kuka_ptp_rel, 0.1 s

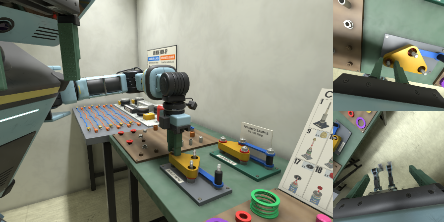R joints 161 39 -82 106 -52 109 -104, 398 -169 311, 0 0 -100, 0 -100 0, 110. L joints 130 44 -91 104 95 -92 93, 524 214 59, 0 0 -100, 56 -83 0, 30. Torso joints 285. Base. Camera 558 -380 317, -9 97 -22, 100 9 -1

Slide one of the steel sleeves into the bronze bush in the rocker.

L: PTP_REL {A1 0.23, A2 -0.03, A3 0.16, A4 -0.05, A5 0.25, A6 -0.29, A7 -0.02}
L: GRIP(36.1)
